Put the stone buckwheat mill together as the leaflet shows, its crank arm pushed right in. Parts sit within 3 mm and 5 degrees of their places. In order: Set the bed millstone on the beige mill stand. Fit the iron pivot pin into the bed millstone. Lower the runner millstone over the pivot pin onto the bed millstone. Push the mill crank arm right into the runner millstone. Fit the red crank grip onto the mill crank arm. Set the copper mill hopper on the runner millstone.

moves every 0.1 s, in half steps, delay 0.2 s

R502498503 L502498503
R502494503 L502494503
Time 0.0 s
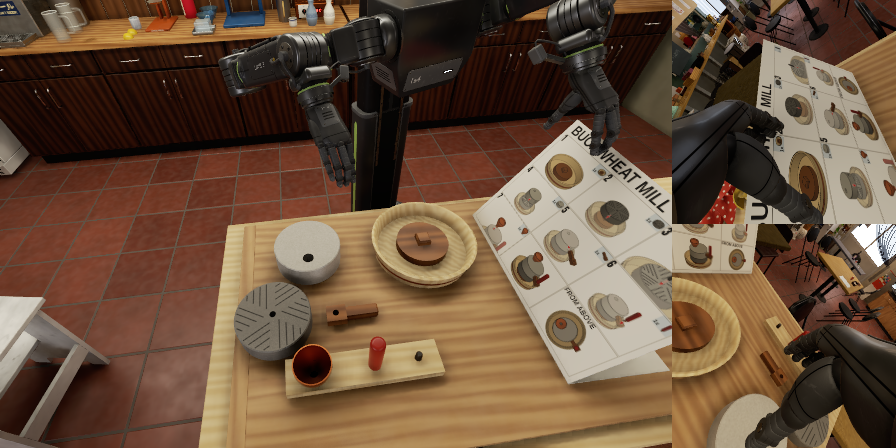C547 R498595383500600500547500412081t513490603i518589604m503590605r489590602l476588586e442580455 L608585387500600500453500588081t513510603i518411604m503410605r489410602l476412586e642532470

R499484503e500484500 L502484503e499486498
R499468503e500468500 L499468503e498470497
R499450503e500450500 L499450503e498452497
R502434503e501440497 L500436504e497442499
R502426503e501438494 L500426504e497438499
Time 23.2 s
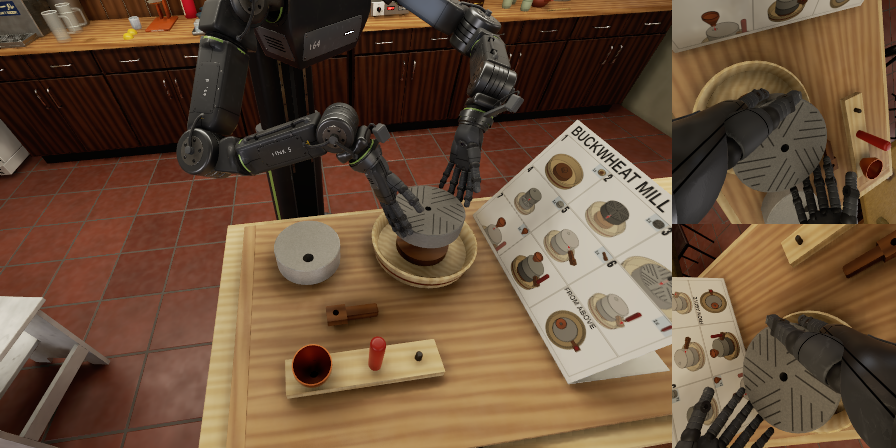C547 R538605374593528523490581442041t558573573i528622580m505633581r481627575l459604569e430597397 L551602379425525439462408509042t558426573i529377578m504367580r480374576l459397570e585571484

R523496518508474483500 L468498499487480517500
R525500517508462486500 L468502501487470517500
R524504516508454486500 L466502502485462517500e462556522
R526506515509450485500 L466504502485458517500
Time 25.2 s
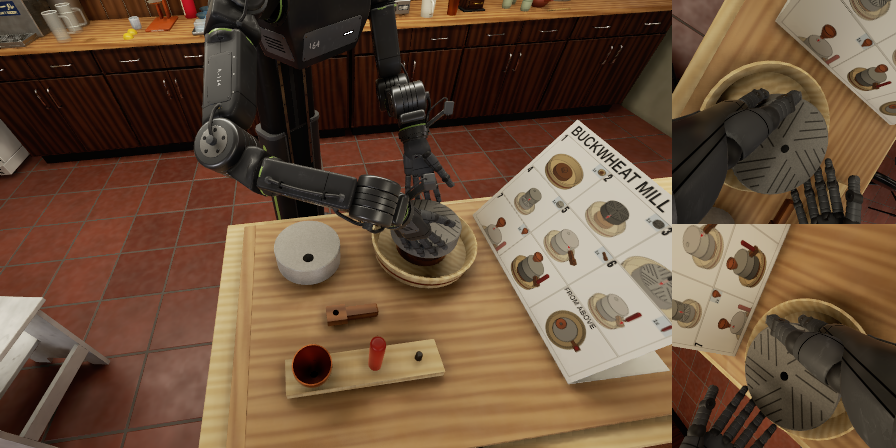C547 R543616372540528587539581456042t558573573i528622579m505633581r481627575l459604569e448584382 L547615385501524403470408477042t558426573i529377578m505367580r480374576l459397570e539609491

hold
R508496535
R508498535 L495486477480502503500
R508502535520494497500e518504503 L495490477482502502500
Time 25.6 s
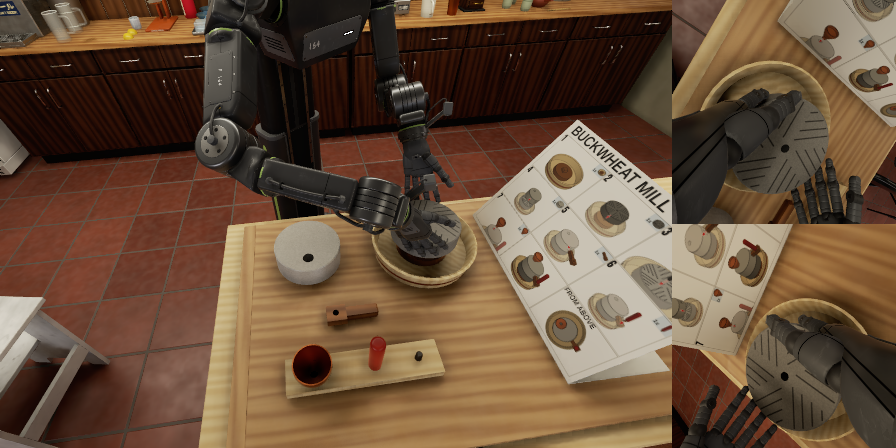C547 R543616372540528587540580456042t558573573i528622579m505633581r481627574l459604569e449584382 L547615385502524403470407476042t558426573i529377578m505366580r480374576l459397570e538610491

R510506534521494496500e519502500 L497492476
R510508534523494495500e519502500 L498494478482502502500
R510508534r504472525e520504502 L498494478482502502500
R508504535521494496500e520504502 L498492478482502502500
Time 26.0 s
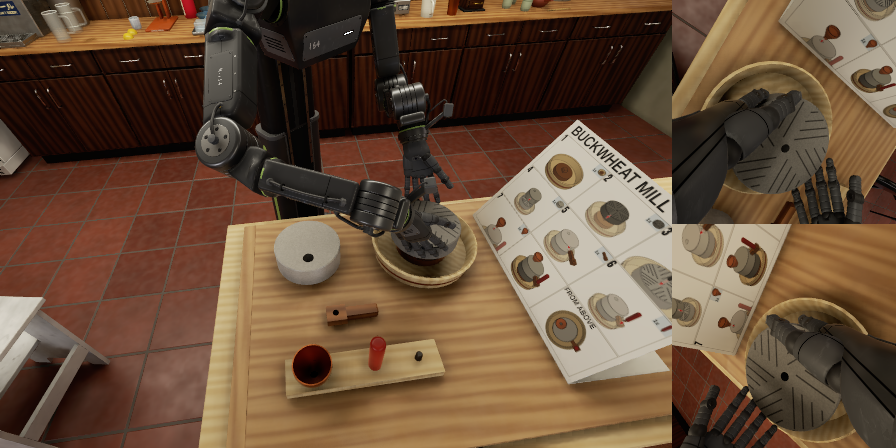C547 R543617372540527588540581457042t558573573i528622579m505633581r481627574l459604569e449583382 L547616385501526403470408475042t558426573i529377578m505366579r480374576l459397570e538609491

R508502535e517502501 L497490476
R508502535e517502501 L495490477
R508502535 L495492477
R506504536 L495494477
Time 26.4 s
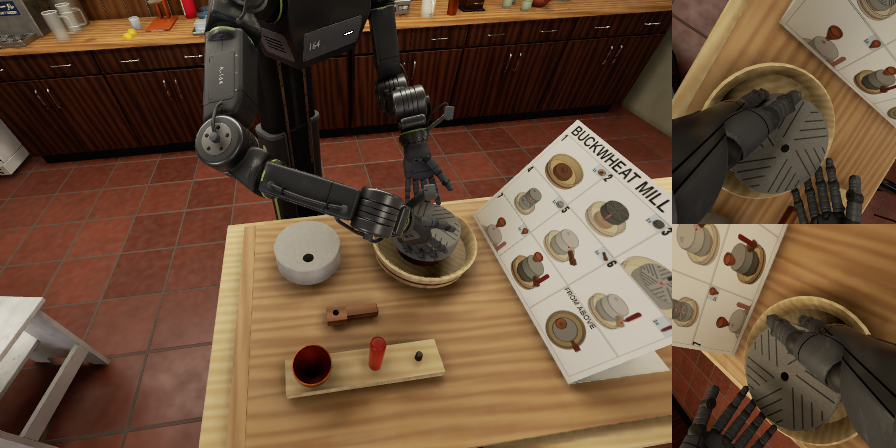C547 R543619371540525588541582459042t558573573i528622579m504633581r480627574l459604569e449582381 L548617384501528404470408473042t558426573i529377578m505366579r480374576l459397570e538609490

R506504536 L496496479
R506504536r505472525 L496496479
R506502536
hold
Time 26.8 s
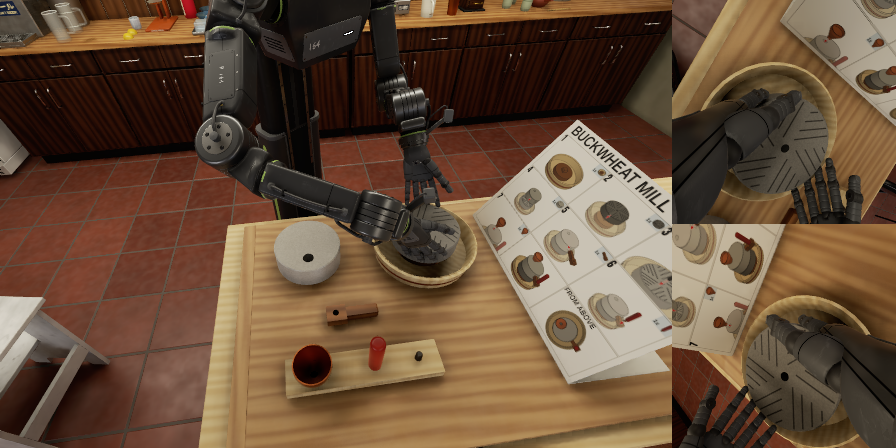C547 R543620371540525588540582459042t558573573i528622579m504633581r480627574l459604569e450582381 L548619384501528404470408473042t558426573i529377578m505366580r480374576l459397570e538610490

L493486478
Rm498473523
Rr506473525
Lr507527524
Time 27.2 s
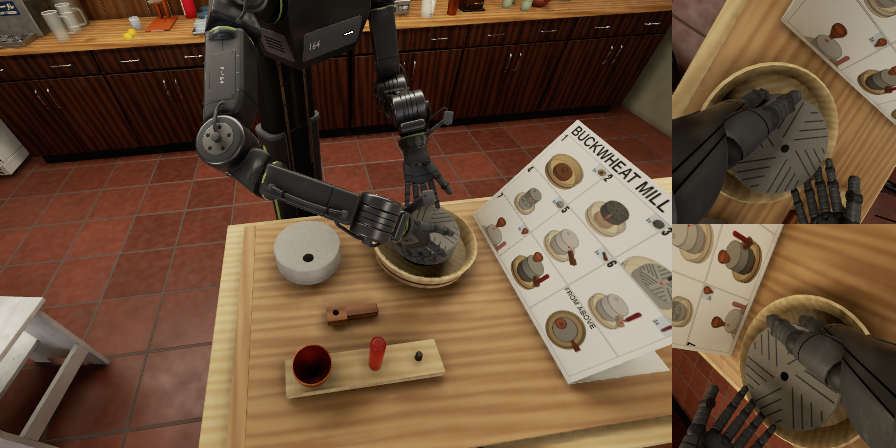C547 R543621371540525588540582459042t558573573i528622579m504633581r480627574l459604569e450582381 L548620384501528404470408473042t558426573i529377578m505366580r480374576l459397570e538610491

hold
R508500535r505472525 L496488479
R508504535 L496494479
R506508536 L496498479
R507508533 L496498482
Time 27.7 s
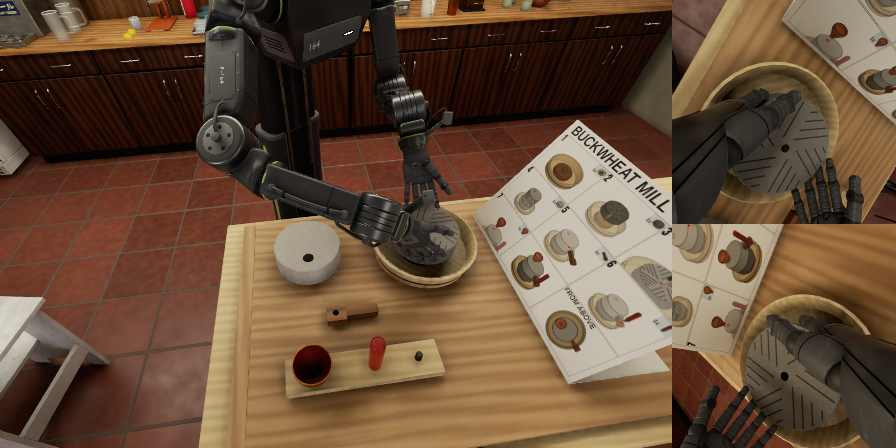C547 R543622371540525588540582459042t558573573i529622579m505633581r481627574l459604569e450582381 L547620384501528404470408473042t558426573i529377578m505366579r480374576l459397570e538610491

R503504520 L497494495
R499500506515496498500m496473523 L499492513475502502500m495528524r507526523
R497498488513496499500r503473524e528492496 L503492527473502503500
R493490478m495476520e526480489 L504486537473504503500
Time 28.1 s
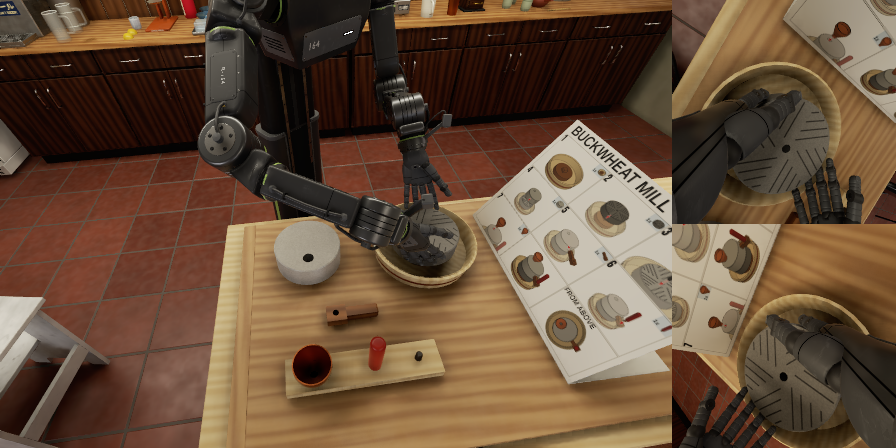C547 R543623371540525588541581459041t558573573i529622579m506632582r482626576l459604569e451583381 L547622385501527404470408474041t558426573i529377578m505368581r481375578l459397570e537610492

R492472476511496498500m495480515r502478517e521472485 L503468536m494521517r506519515
R490452480m496486511r503483513e512468481 L501450532m496517512r505514511
R494444487m498491506r502489508e505466482 L500440523m498512508r502508506
R496446493m499497502r501494504e501468483 L502444515m498506504r501503502
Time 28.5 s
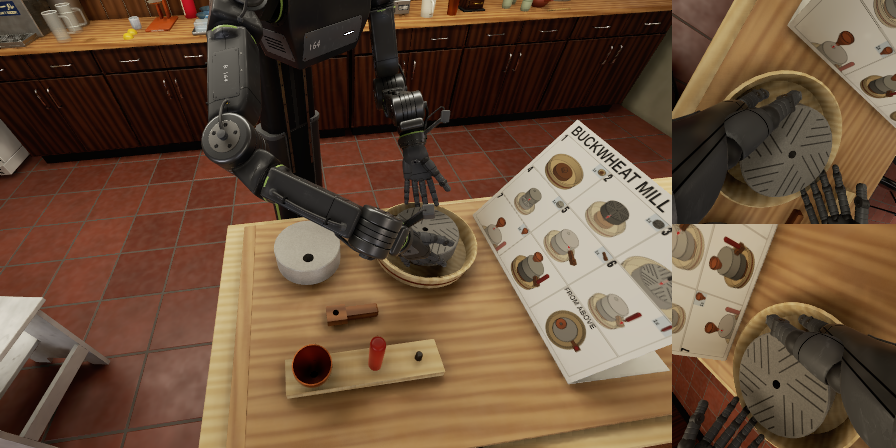C547 R542623366539523589541582460035t558573573i529622579m503620595r482614590l459604569e453580380 L548621390500521402470407480035t558426573i529377578m502380594r485388591l459397570e538613499

R498462497504500500500m501506496r500501499e503480489 L504462510m502492494r495485487e497500499
R499478498m503517485r498514488 L504478507m504483487r494482483
Rm503515485r497517485 Lm505483485r495485485
Rm502511488r498513487 Lm503489488
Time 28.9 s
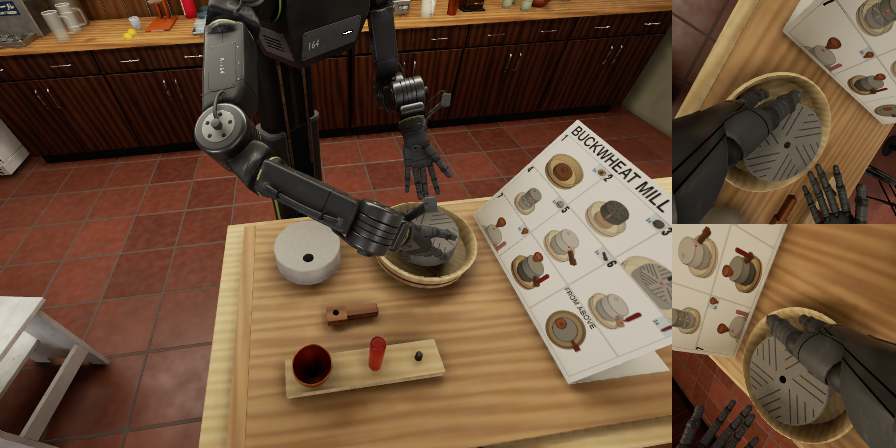C547 R541615364539521590542583463033t558573573i529622579m501615599r484605596l459604569e453576377 L548613393499516401470406485032t558426573i529377578m500387599r486391594l459397570e539613501

Rm501506493r499507492 Lm501494493r499497497
hold
hold
hold
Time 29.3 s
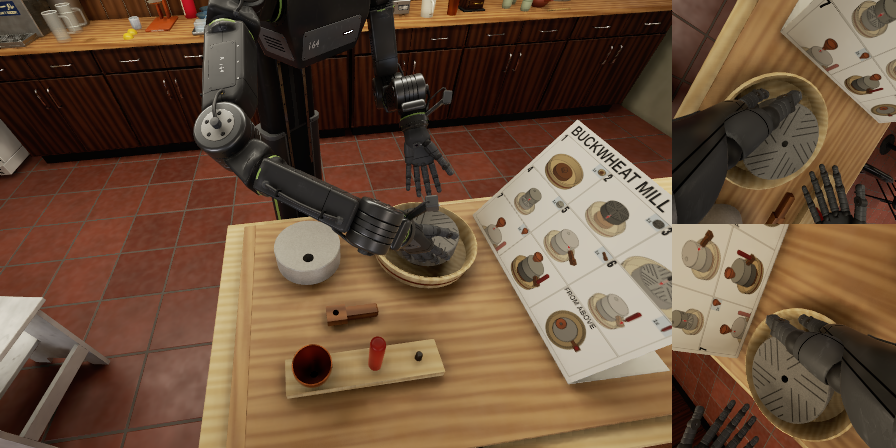C547 R542614364539520590541583463041t558573573i529622579m504631583r481623580l459604569e453575377 L548612393499515401470406486040t558426573i529377578m505370585r481376579l459397570e538613501

L500498504
hold
L500496507
hold
L500498504
hold
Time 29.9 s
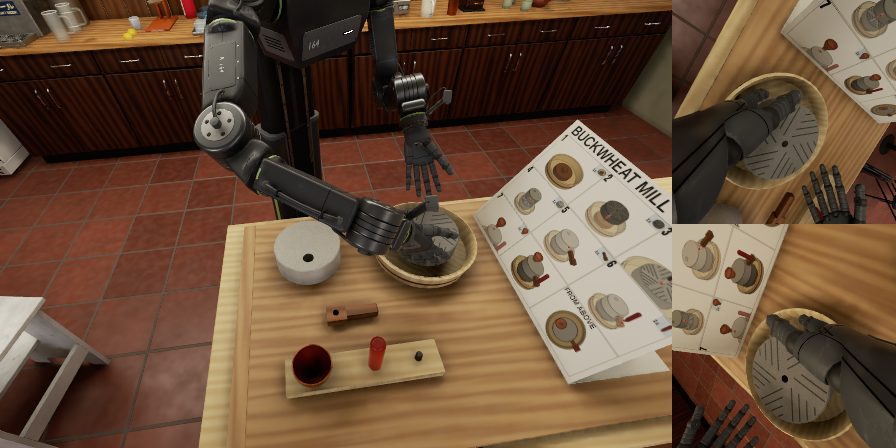C547 R542614364539520590541583463041t558573573i529622579m505632582r481624579l459604569e453575377 L548612394499515401470406486041t558426573i529377578m504369583r481376579l459397570e538613501

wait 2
Rt501498502i500499502m500499501
Rt504480513i497491510m500493507r500493508l500498503
Rt493452527i494481518m501481516r504457523l504483515
Rt465430528i493474520m501469519r509421507l516448516
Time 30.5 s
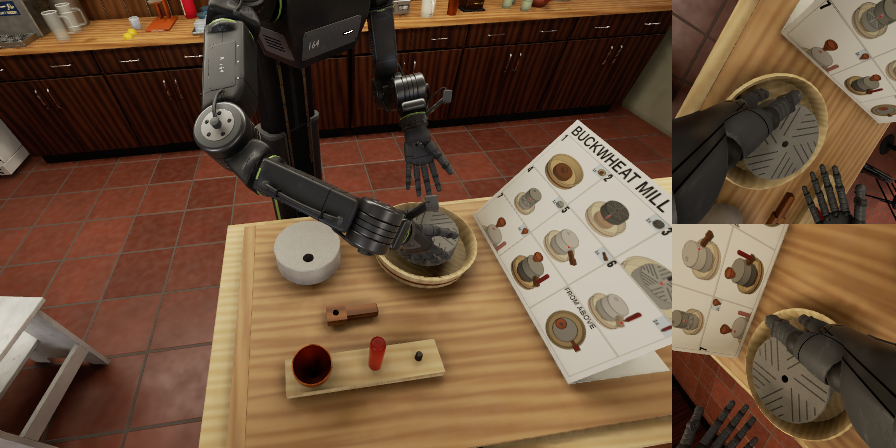C547 R542614364539520590541583463042t559571574i528621580m505631583r481624579l459604569e453575377 L548611394499515401470406486041t558426573i529377578m504369583r481376579l459397570e538613501

Rt454437517m501469515r510423472l522433488
Rt461461504i497485508m500478508r506455456l517450466
Rt480482498m500488503
Rl504499485
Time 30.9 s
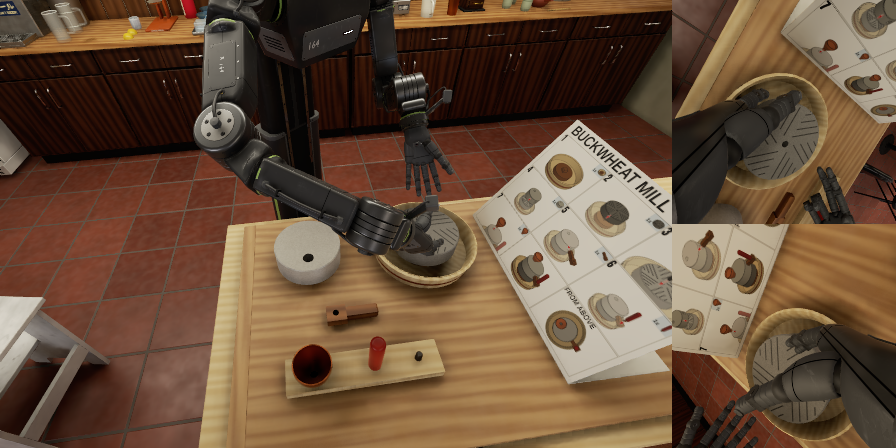C547 R542614364539520590541583463081t525501606i521595602m506598604r491538576l475539575e453575377 L548611394499515401470406486041t558426573i529377578m504369583r481376579l459397570e538613501

Rt498499500i500498501r500500496l501500495
R498502489490498504500t499507501i500493502m500493500r500500498 L500498504
R495508470476496508500t499512501i500488501m500488500 L505498508
R491518444458492512500t499513500i500488500m500489499 L509498511
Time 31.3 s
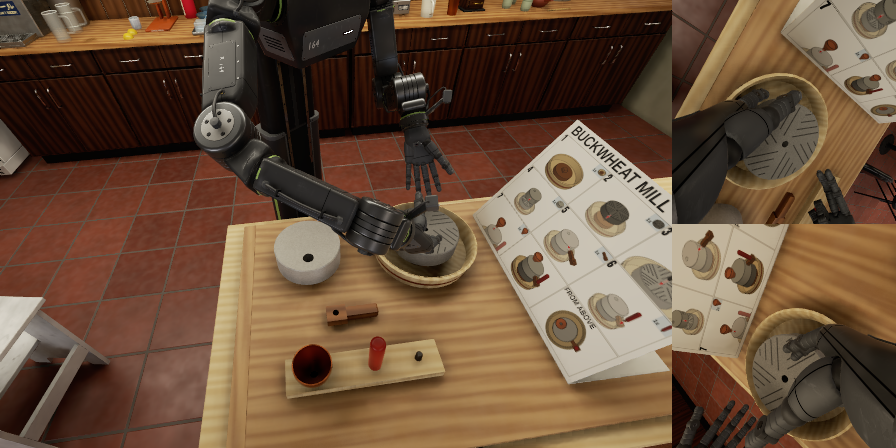C547 R542614364539520590541583463081t513491604i520589604m505589606r491534556l482533551e453575377 L548611394499515401470406486041t558426573i529377578m504369583r481376579l459397570e538613501

R488528420441490518500t500510500i500490500m500489500 L511498514
R484534404427488522500t500510500i500489500m500488500 L515498517
R484538395419488525500t500512500i500488500m500488500 L517498520
R483540390415488527500t500513500i500489500m500488500 L518498522
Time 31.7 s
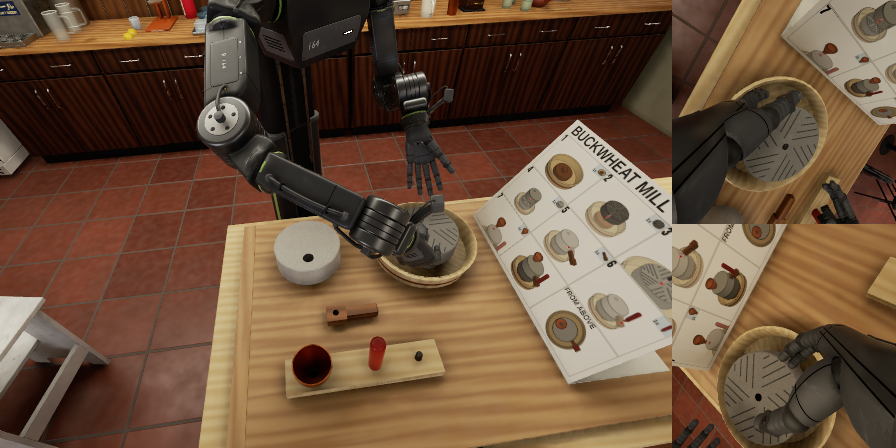C547 R540618354534542584538576447056t513506605i520574605m505575605r491534556l482533550e455572376 L550611395499515401470406486041t558426573i529377578m504369583r481376579l459397570e538613502

R483540390415486527500t500504500i500495500m500494500 L518498522
R483542390414486528500t501509498i499495499m500495499r500500499l500500499 L517498520
R483544390413486526500t500501500i500497500m500498500r501500500l501500500 L516498518
R483544393414486525500t500504499m500497499l501500500 L515500517e515500512
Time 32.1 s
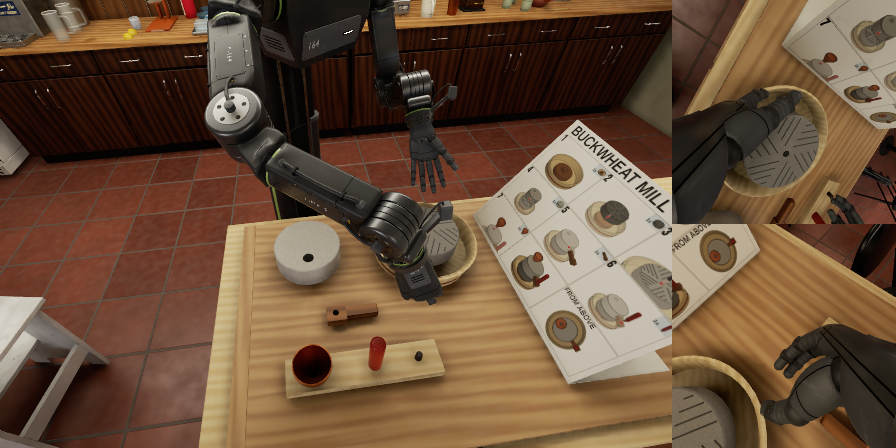C547 R538626336521578560535551421033t513517605i520563605m505562605r491534556l482533550e460568374 L552611398499515401470406486041t558426573i529377578m504369583r481376579l459397570e539613505

R483544397416486524500t501516496i499491499m500491498r500500498l500500499 L511500514e514500510
R486544414428488521500t500501500i500498500m500498500r499500500l499500500 L509500511e511500507
R491546437445492518500t500505499i500496499m500498500 L508498509e508500505
R494538461464494511500t499492502i501502500m500502501r500500501l500500501 L505498508e505498504
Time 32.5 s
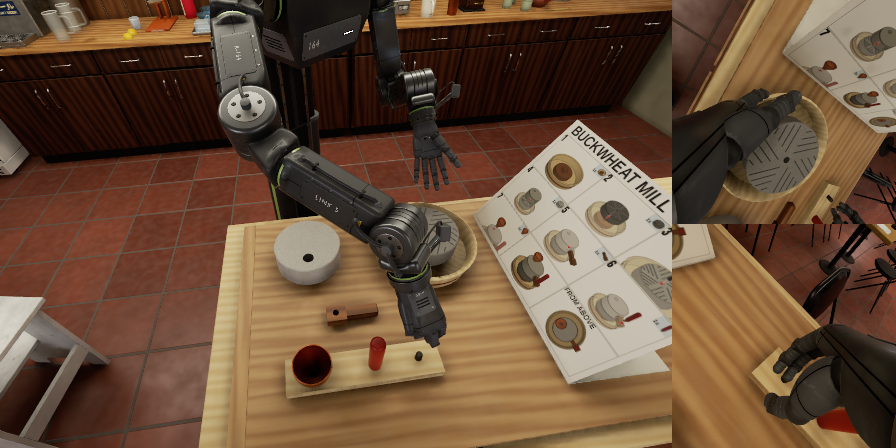C547 R535634318506598521536517408015t513528603i519556605m505556604r492534555l482533549e464568375 L555612400499515401470406486041t558426573i529377578m504369583r481376579l459397570e541614507

Rm500501501 Le504498502
Ri500502501
hold
hold
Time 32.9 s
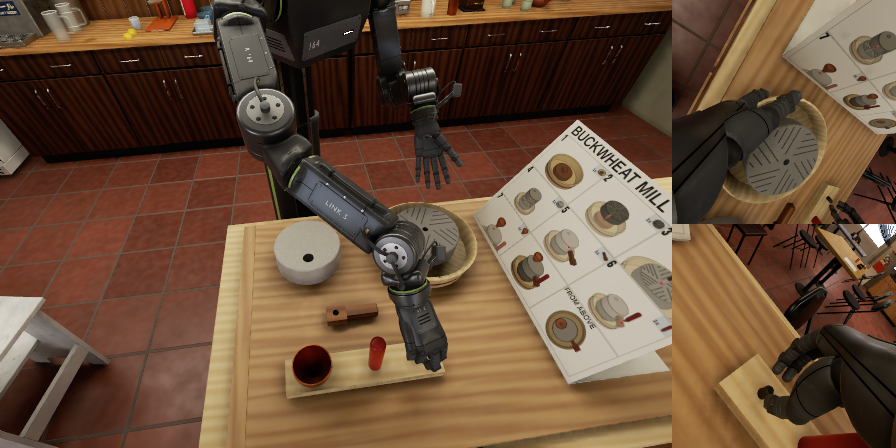C547 R534640310500600502539502408022t512522604i520557605m505557605r492534555l482533550e470570377 L556611401499515401470406486041t558426573i529377578m504369583r481376579l459397570e542613508

hold
R498500504
R498512504
R498526504
R499534503500502500500
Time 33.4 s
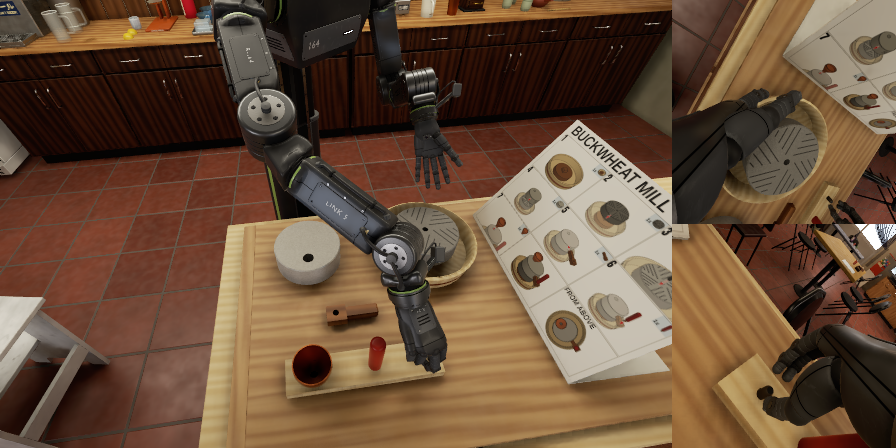C547 R534641310500600501539501408024t512521604i520557606m505558605r492534555l482533550e470571377 L555611401499515401470406486041t558426573i529377578m504369583r481376579l459397570e542613508

R500532504t500503500i500496500m500497500
R500522504t500506500i500494500m500495500
Ri500494500m500495500
Rt500505500i500494500m500495500
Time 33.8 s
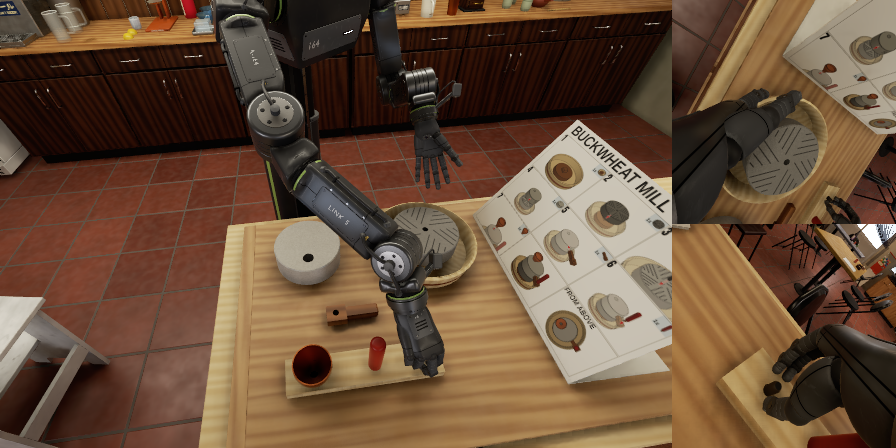C547 R534645310500600501539501408023t512522604i520557606m505557605r492534555l482533550e474573380 L555611401499515401470406486041t558426573i529377578m504369583r481376579l459397570e542613508

Rt500504500i500493500m500495500
Rt500504500i500493499m500495500
Rt500505500i500492499m500495500
Rt500499500i500493499
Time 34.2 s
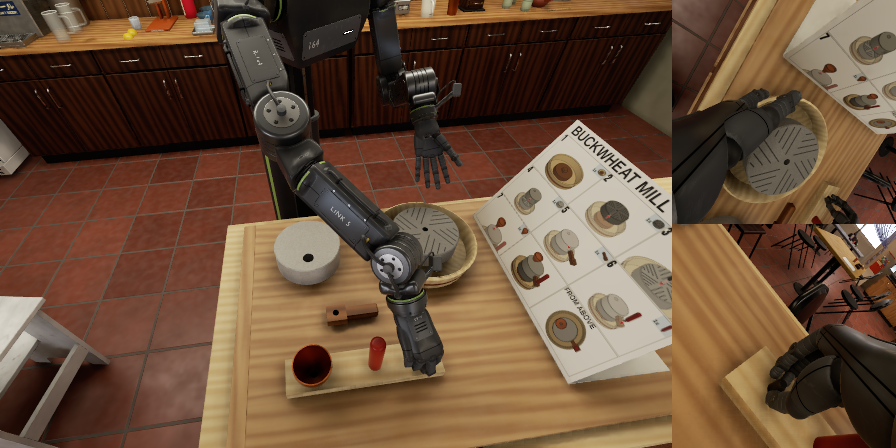C547 R534646310500600501538500408010t512528605i520551606m505551605r492534555l482533550e475573380 L555611401499515401470406486041t558426573i529377578m504369583r481376579l459397570e542613508

Rt501505498i499497499m500498499l501500499
Rt501510496i498497498m500496497r500500497l501500498
R498500504i499499499m500497498
R496492505t501510497i499497499m500496498l501500498
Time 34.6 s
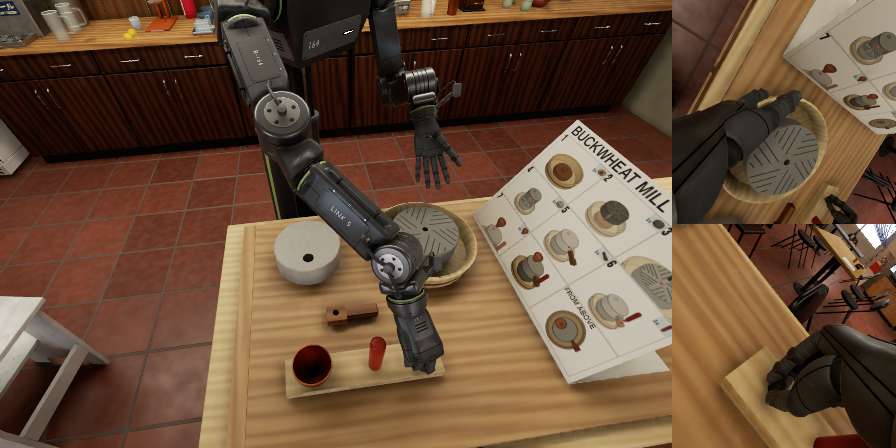C547 R534646310500600501538501408006t512528605i521545606m505547606r492534555l482533550e475573380 L555611401499515401470406486041t558426573i529377578m504369583r481376579l459397570e542613508

R496482505t501509498i499496499m499495498r500500498l500500498
R498468504r500500498
R500456507i499495498r500500498l500500498
R502450522500494500500e456476475
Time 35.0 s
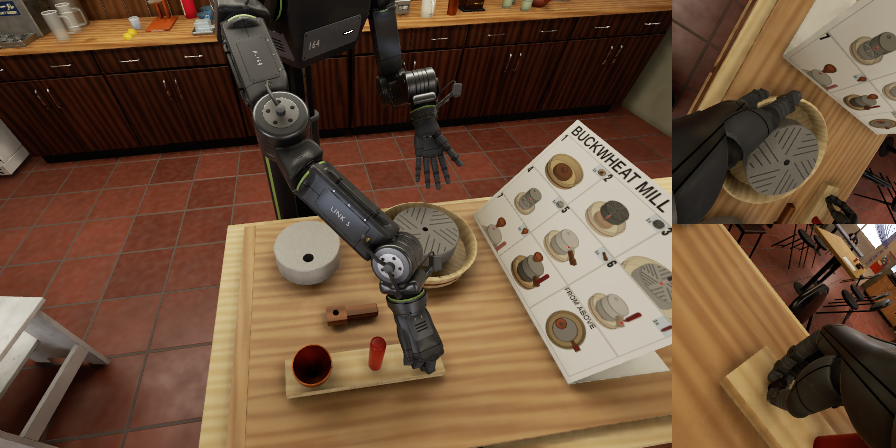C547 R534646310500600501538501408004t513530604i520546606m506548605r492534552l483533547e474573380 L556611401499515401470406486041t558426573i529377578m504369583r481376579l459397570e542613508

R508452547500490500500r500500498l501501498
R517456584500482500500
R524460617500474500500
R529460640500468500500r500501499l500501499
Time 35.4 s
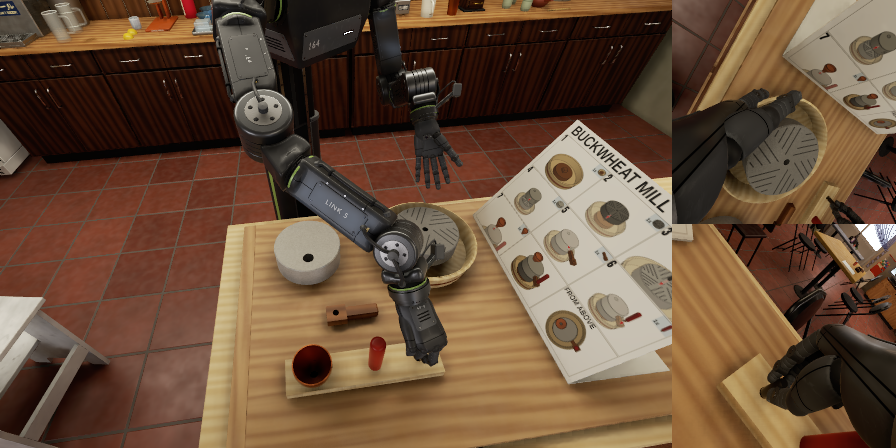C547 R534639312500600501540500408004t512530604i520545605m505548605r492534550l482533545e467570376 L555611401499515401470406486041t558426573i529377578m504369583r481376579l459397570e542613508

R531460655500466500500
R533462659502466499500e461490494
R534462660502466499500e475490494
R534462660503464501500r499501499l500500499
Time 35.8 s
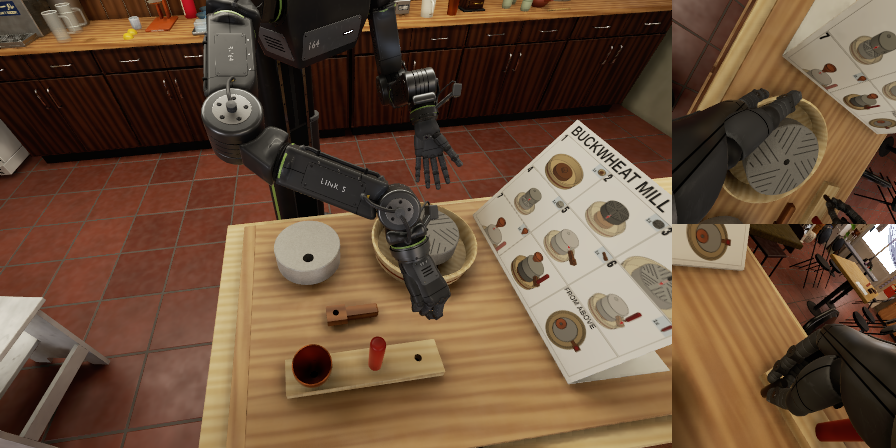C547 R538633331500600500553500415004t512530604i520545605m505548605r492534549l482534544e456568374 L555611401499515401470406486041t558426573i529377578m504369583r481376579l459397570e542613508

R533462659503464501500
R533464654503466501500
R532468645502468499500
R525484619500474500500
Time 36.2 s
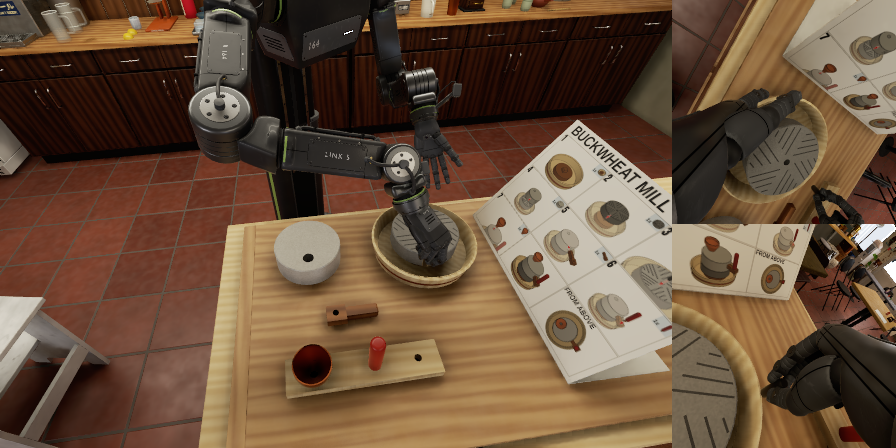C547 R543628355500600500568500426004t512530604i520545605m505548605r491535548l482534543e452567373 L555611401499515401470406486041t558426573i529377578m504369583r481376579l459397570e542614508

R518500585500480500500
R510506550
hold
hold
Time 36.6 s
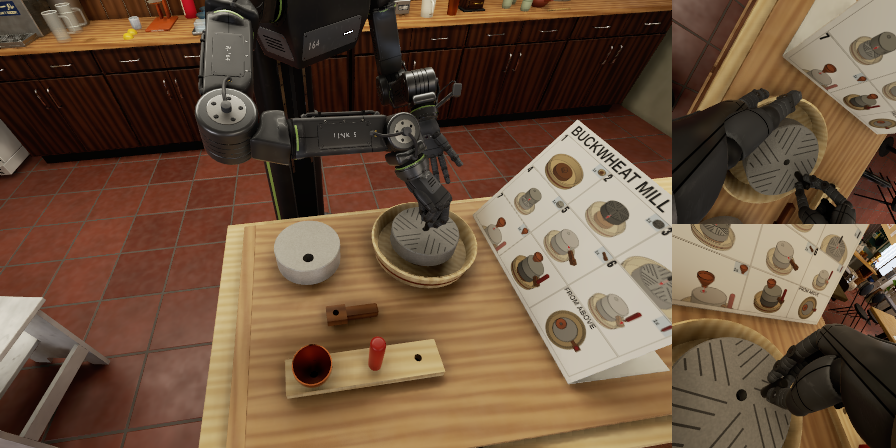C547 R547625375500600500578500437004t512530604i520545605m505548605r491535548l482534543e455569374 L555611401499515401470406486041t558426573i529377578m504369583r481376579l459397570e542614508

hold
hold
R499500503
R498502504
R499504506501500497500
